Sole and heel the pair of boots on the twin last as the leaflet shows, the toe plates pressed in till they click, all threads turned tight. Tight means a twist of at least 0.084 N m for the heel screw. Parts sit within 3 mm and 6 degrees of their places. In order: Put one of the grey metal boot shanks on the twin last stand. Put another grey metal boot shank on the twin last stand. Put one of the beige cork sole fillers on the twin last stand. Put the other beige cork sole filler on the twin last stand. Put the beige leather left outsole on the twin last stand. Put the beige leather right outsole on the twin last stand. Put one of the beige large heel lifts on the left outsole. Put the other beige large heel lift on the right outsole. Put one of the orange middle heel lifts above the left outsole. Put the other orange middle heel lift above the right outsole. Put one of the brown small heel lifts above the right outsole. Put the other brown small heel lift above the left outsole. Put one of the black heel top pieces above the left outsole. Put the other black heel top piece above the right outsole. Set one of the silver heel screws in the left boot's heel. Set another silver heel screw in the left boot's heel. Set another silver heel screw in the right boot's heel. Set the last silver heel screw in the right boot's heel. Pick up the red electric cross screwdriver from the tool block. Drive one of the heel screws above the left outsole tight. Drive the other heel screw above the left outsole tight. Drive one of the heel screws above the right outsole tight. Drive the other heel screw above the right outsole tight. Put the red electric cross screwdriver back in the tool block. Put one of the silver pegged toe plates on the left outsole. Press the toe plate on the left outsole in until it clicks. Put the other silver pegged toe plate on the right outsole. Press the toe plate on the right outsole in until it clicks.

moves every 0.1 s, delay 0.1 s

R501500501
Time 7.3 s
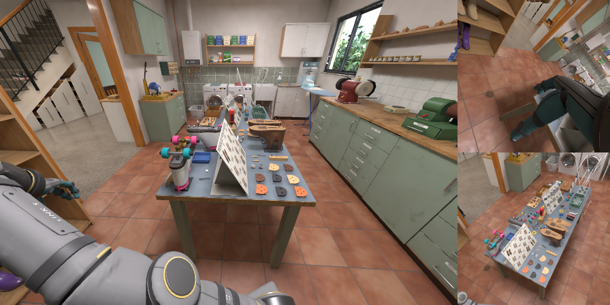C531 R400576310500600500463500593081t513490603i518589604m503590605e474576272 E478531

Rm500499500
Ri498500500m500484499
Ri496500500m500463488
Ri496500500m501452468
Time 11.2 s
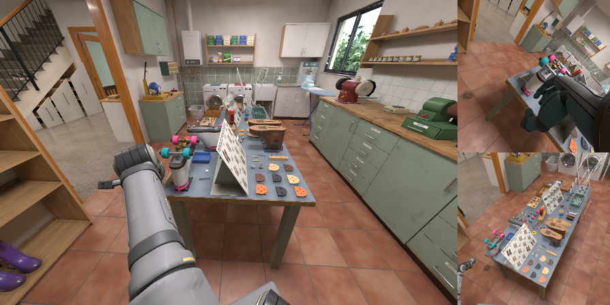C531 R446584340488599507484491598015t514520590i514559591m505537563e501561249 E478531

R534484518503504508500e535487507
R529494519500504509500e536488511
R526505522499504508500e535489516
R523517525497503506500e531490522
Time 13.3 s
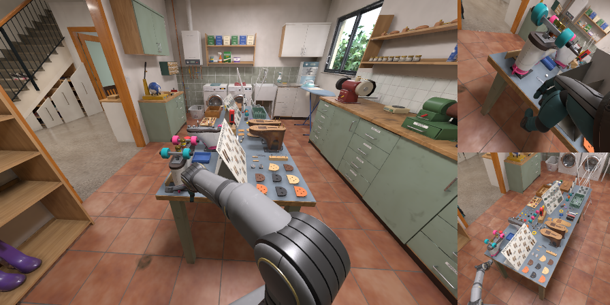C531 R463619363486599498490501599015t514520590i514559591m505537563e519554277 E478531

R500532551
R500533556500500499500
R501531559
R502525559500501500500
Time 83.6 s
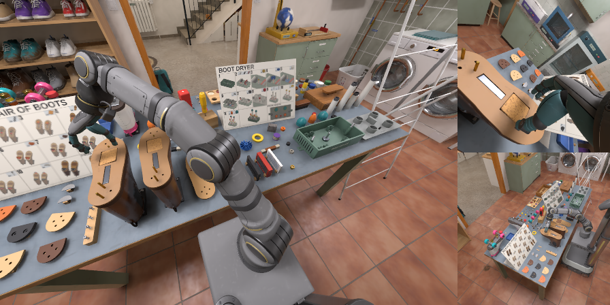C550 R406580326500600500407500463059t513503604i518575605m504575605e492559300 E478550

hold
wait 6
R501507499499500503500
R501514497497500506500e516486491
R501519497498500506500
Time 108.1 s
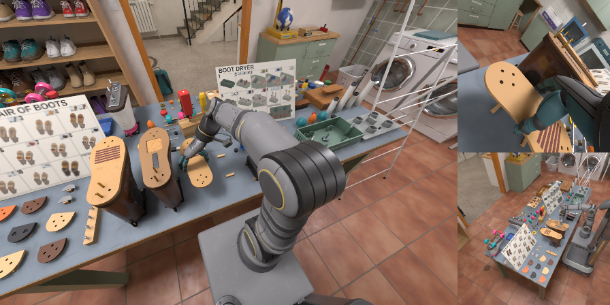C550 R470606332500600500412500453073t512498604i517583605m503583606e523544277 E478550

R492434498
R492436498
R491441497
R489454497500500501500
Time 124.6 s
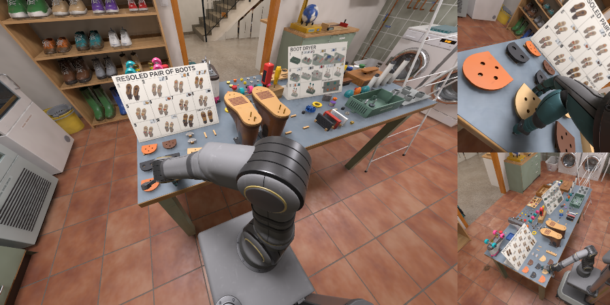C551 R448635332499600501464498593069t513498605i518580606m503581605e520547279 E478550

Ri500496500m500495500
Rt500503500i500496500m500495500
Rt500503500i500496500m500495500
Ri500496500m500495500
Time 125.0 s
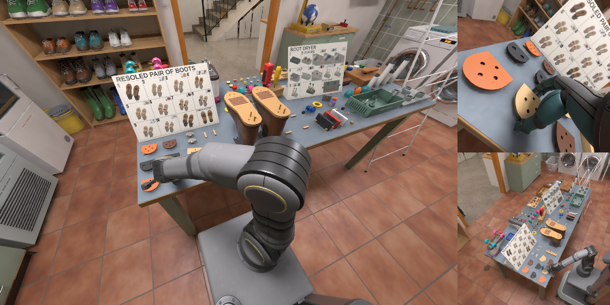C551 R448635332499600501464498593060t513502605i517575605m503574605e520547279 E478550

Rt500503500i500496500m500495500
Rt500498500i500496500m500499500
Ri500501500
Rt500510500i500495500m500497499
Rt501522499i500488499m500493499
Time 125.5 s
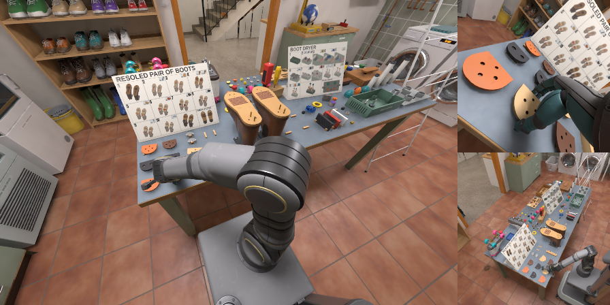C551 R448635332499600501464498593058t513502605i517572605m503572605e520547279 E478550

Rt501530497i500482498m500490498
Rt501527497
Rt501528496i500481497m500489498
hold
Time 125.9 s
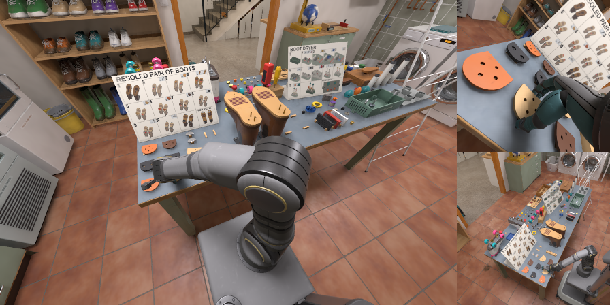C551 R448635332499600501464498593054t513505605i518571605m503571605e520547279 E478550

hold
R501490503
R502480508
R506471522
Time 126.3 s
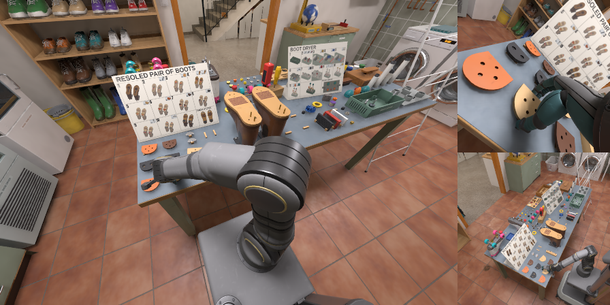C551 R448633333499600501464498593054t513504605i518570605m503571605e521547278 E478550

R512469536
R518467548
R522466552
R526465552
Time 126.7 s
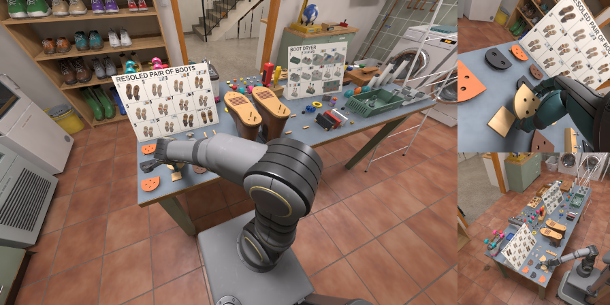C551 R452622345499600501464498593054t513504605i518570605m503571605e523547278 E478550

R529465550
R534464546
R537463542
R542462537500499500500
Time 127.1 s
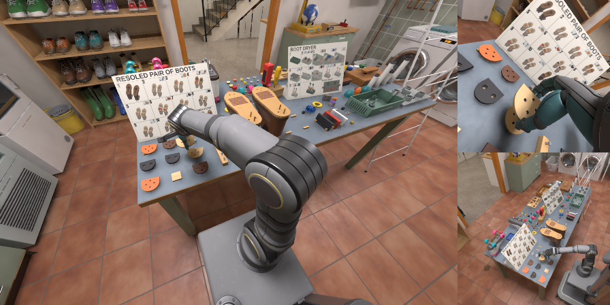C551 R463609363499600501464499593054t513504605i518570605m503571605e525547280 E478550

R545462532
R549462525
R552462519t503528496i499482498
R554463513
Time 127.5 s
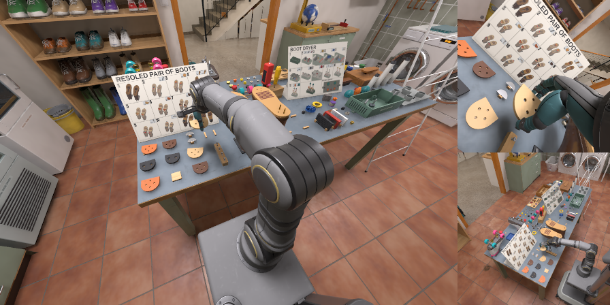C551 R481594374499600501463499593054t513504605i518570605m503571605e527546279 E478550

R555465508
R553471502
R551479498500499499500
R554486493
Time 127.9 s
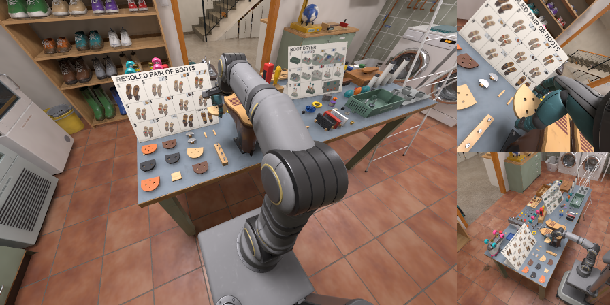C551 R498584376499600501463498593054t514505605i518571605m503571605e530546276 E478550

R558491489
R559495485
R553499484t500528496m501489498
R539503488
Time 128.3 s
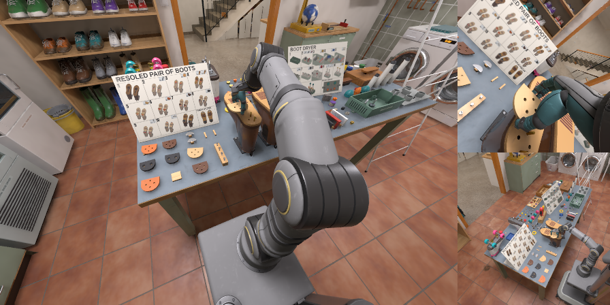C551 R518581371499600502463498593054t514505605i518571605m503571605e533546270 E478550

R524506492
R511505497
R504504499
hold
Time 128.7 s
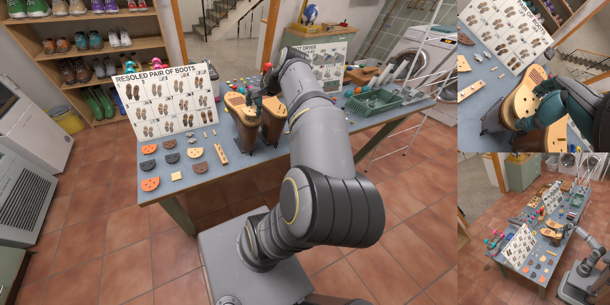C551 R527582368499600501462499593054t514505605i518571605m504571605e533546268 E478550

hold
hold
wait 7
R500502500499499501500
R500504500
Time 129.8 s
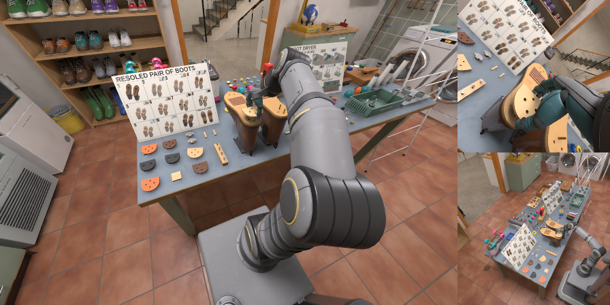C551 R527583368499600501462499593054t514505605i518571605m504571605e533546268 E478550

R500506500
R500506500
R500506500
R500505501
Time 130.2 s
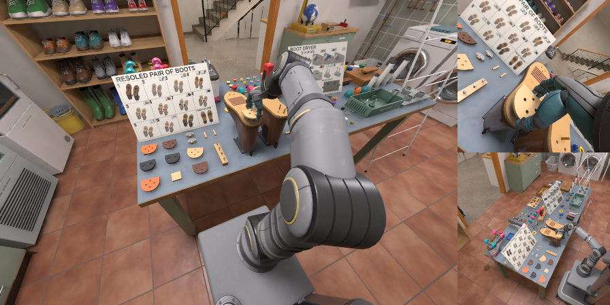C551 R527585368499600500462499592054t514505605i518571605m504571605e533546268 E478550

R500506501
R500506501
R500506501
R500505501
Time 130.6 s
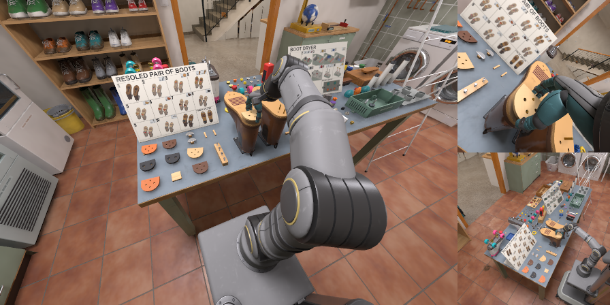C551 R527587368499600500462499592054t514505605i518571605m504571605e533546267 E478550

R500505501
R500504500t499528496
hold
hold
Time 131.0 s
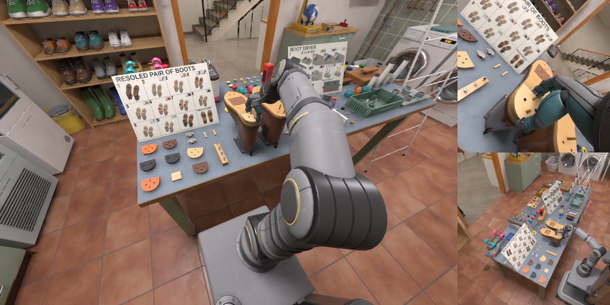C551 R527588368499600500462499592054t512504605i518571605m504571605e533546267 E478550

hold
R501501501t501521498i499486498m500492499
Rt500507500i500495500m500497500
Rt500499500i500501500m500501500
R500500501t500499500i500502500
Rt500499500i500502500m500502500
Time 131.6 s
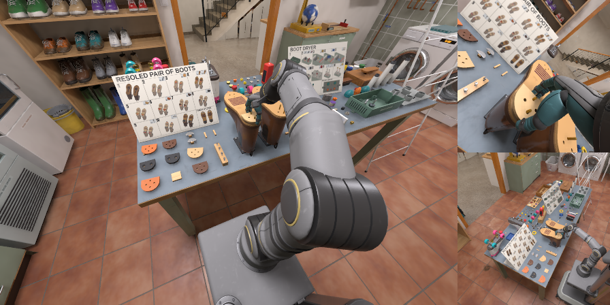C551 R527588368499600501462499592057t513502605i518572605m504572605e534546267 E478550

R500498501t500498500i500502500m500503500
R499490501t500495500i500507500m500508500
R495483503t500493500i500509500m500510500
R479482508500502500500t500496500m500507500
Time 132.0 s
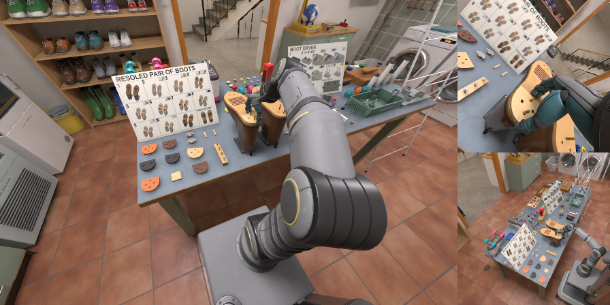C551 R526586368499600500462499592069t513498605i518579606m504579605e533546268 E478550

R462486514500504500500t500499500
R448493517500506500500
R443499516500507500500
R447510511501507500500
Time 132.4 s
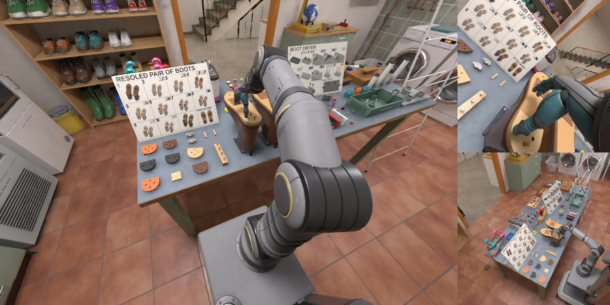C551 R510582373499600500468499595073t513496605i518582605m504582605e531546272 E478550

R454520506501506500500
R457533501501506500500
R457543499500506500500
R455549495500507500500
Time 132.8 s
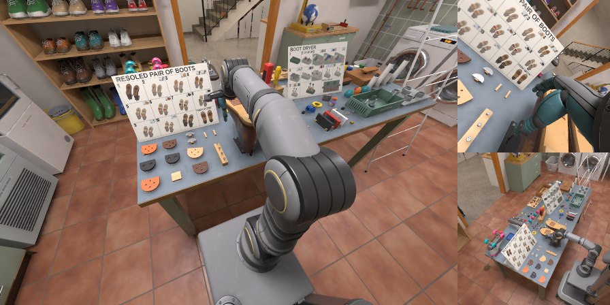C551 R494592374500600501475499597073t513497605i518582605m504582605e529546275 E478550

R456551491500507501500
R457551486501507501500
R459551483501506501500
R461549480501506500500
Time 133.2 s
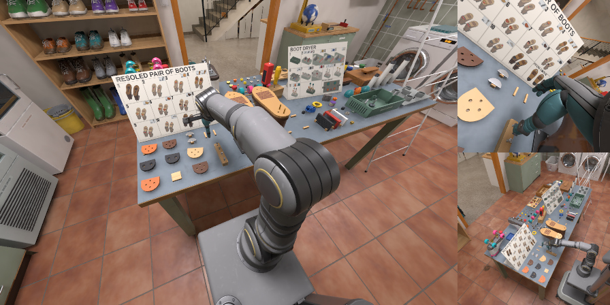C551 R478611370500600502484498599073t513497605i518582605m504582605e526546279 E478550

R464546478500506500500
R472537480500505500500
R480527485500504501500
R490515492
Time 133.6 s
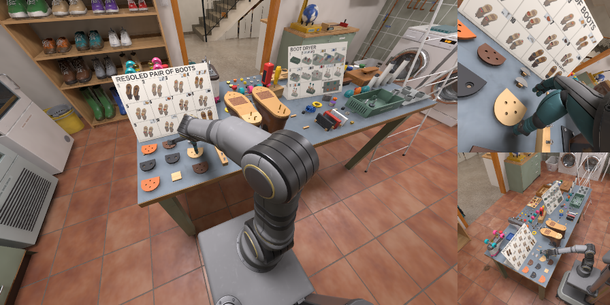C551 R467625363500600502489498599073t513497605i518582605m504582605e522547283 E478550

hold
hold
hold
hold
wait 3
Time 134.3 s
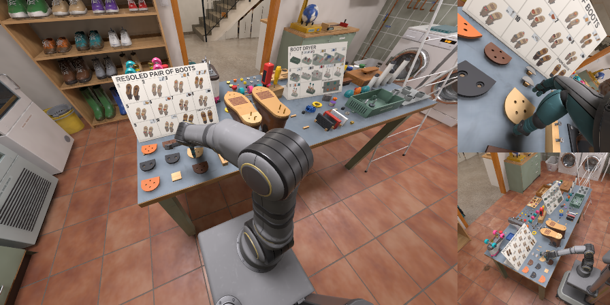C551 R466627362499600502490498600073t513497605i518582605m504582605e521548284 E478550

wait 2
R498510501500501499500
R496519501
R496523501
R498519501
R500511501
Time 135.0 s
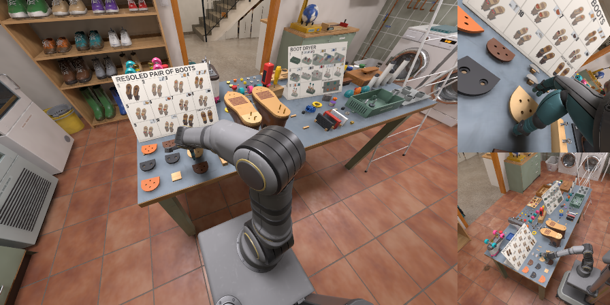C551 R465632362500600502491498600073t513497605i518582605m504582605e519549287 E478550

hold
hold
hold
R500500500t500504500i500496500m500495500
hold
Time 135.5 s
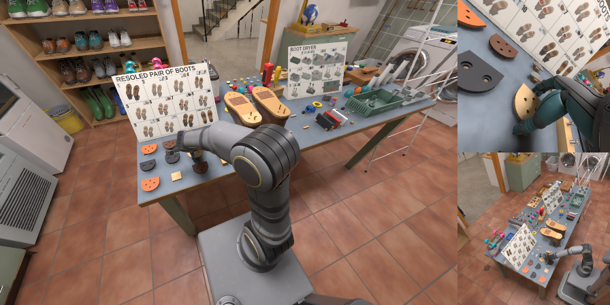C551 R465635362500600502491498600073t513497605i518582605m504582605e519549288 E478550

Rt500504500i500496500m500495500
Rt500504500i500496500m500495500
Rt500504500i500496500m500495500
Rt500504500i500496500m500495500
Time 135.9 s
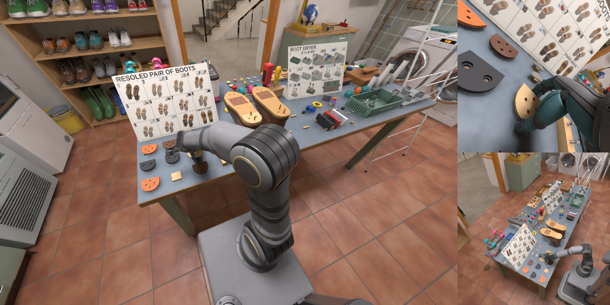C551 R465635362500600502491498600062t513502605i518576606m504575605e519549288 E478550

Rt500504500i500496500m500495500
Rt500499500i500496500m499500500
Ri500496500m500501500
Rt500506500i500498500m500498500
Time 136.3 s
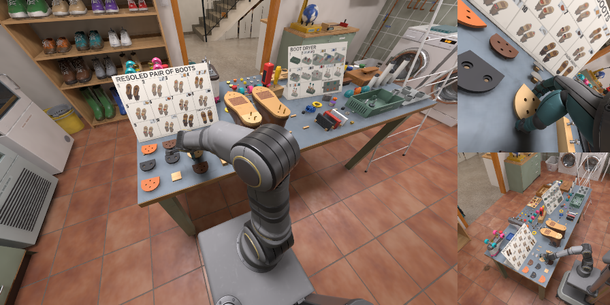C551 R465635362500600502491498600058t513502605i518573605m503573605e519549288 E478550

Rt501519499i500492500m500494499
Rt501529497i500486499m500490499
Rt501529496i499483498
Rt501529495i499481497m500488498
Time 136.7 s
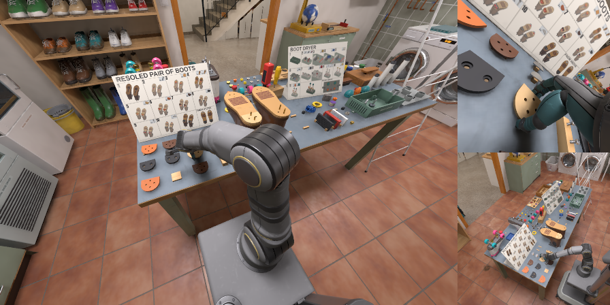C551 R465635362500600502491498600054t513506605i518572605m503573605e519549288 E478550

hold
Ri500481498
Ri500482498
hold
R501494501
